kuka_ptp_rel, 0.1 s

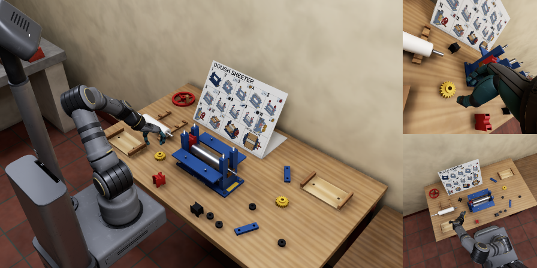R joints -87 36 -44 114 -21 39 104, 396 226 902, 0 0 -100, 79 -62 0, 40, tips 13 13 105, 18 65 106, 3 66 105. Torso joints 573. Base. Camera -374 -853 2015, 54 55 -64, 70 -71 -3

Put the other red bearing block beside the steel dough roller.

PTP_REL {A1 -0.03, A2 0.38, A3 -0.40, A4 0.72, A5 3.13, A6 3.02, A7 4.34}
GRIP(39.5)
